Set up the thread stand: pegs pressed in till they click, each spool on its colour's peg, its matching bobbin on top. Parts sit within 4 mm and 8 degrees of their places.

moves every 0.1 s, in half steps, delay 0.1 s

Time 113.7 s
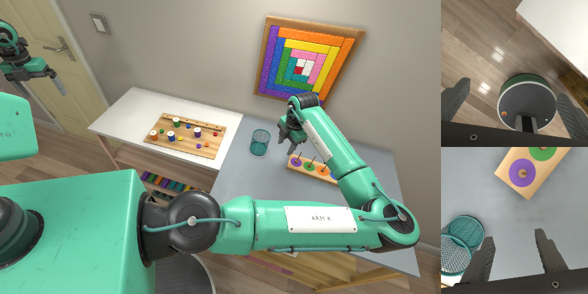C550 R566654376501600500540500408051e592606287 L348615404500600500599500517110e296572327

R389498529
R390498531499500502500
R390498531
R390498531
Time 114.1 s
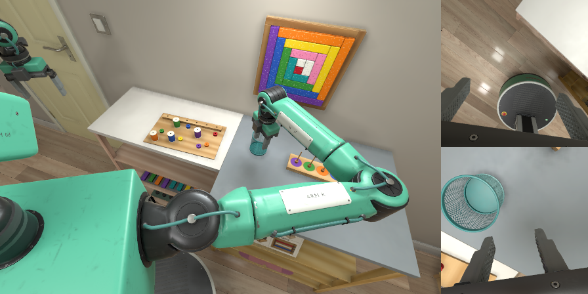C550 R546654382501600499539499408051e591601299 L348615404500600500599500517110e296572327

R389496529
R389496529e465462597
R389498529
R390496531
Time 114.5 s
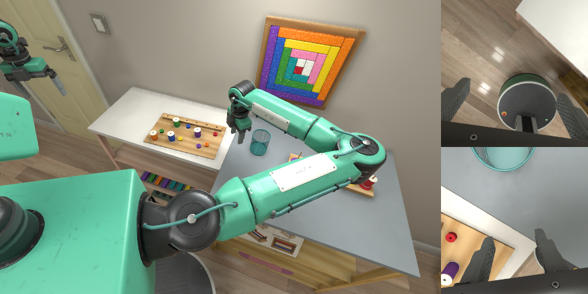C550 R523654389501600500539499408051e586595319 L348615404500600500599500517110e296572327

R390498531
R390498531
R391498530e430472594
R389498529e426474589
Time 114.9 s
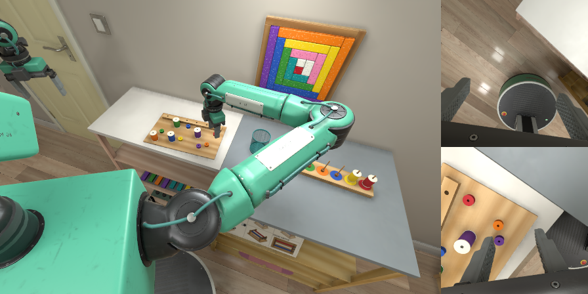C550 R499654397501600500539499408051e574588340 L348615404500600500599500517110e296572327

R391496530e419478585
R391498530e415484580
R391498530e412488574
R391500530e407496569
